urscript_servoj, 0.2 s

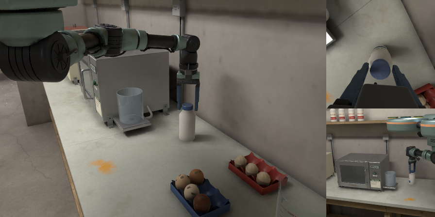R joints -9 88 99 55 86 82 128, 589 -173 989, -1 0 -100, 12 -99 0, 54. Torso joints 665. Camera -327 -373 1382, 87 29 -39, 30 -95 -2
servoj([-0.1618, 1.5431, 1.7233, 0.9596, 1.5008, 1.4333, 2.2269])
rq_move(83)
set_torso([0.665])

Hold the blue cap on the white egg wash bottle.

servoj([-0.1585, 1.5431, 1.7230, 0.9538, 1.5004, 1.4349, 2.2298])
